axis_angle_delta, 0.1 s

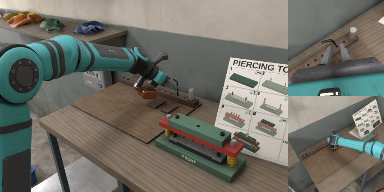R 883 -148 87, 56 -49 -67, -66 -75 0, 26. Base. Camera -111 -486 572, 81 39 -45, 40 -91 -6

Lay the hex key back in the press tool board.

position: 1.3 -1.1 -1.7; rotation: -0.18 -0.14 -0.97 1.4
base: 0.0 0.0 0.0
